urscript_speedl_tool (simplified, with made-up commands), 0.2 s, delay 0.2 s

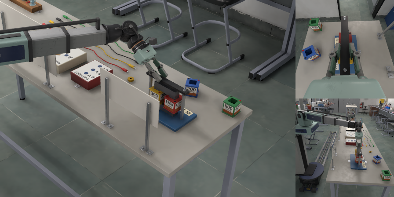R 94 1096 1646, 61 56 -56, -67 0 -74, 25. Base. Camera 1260, 2 59 81, 100 -4 0

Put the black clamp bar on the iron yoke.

speedl(in_tool([-0.013, 0.001, 0.008, 0.00, 0.00, 0.00]), a=5)
rq_move(255)
set_base([0.000, 0.000, 0.00])
